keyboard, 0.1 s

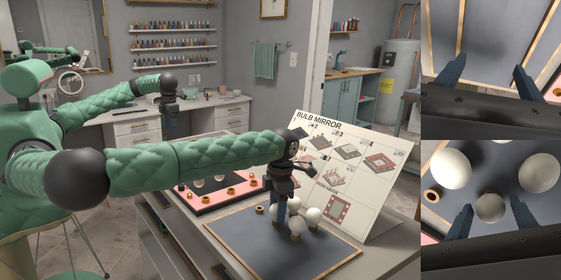R 185 497 742, 0 100 0, 9 0 -100, 60. L -187 420 1298, 0 100 0, 53 0 -85, 78. Base. Camera 552, -1 35 94, 100 2 0

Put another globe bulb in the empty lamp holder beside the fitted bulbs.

R> f1 x19
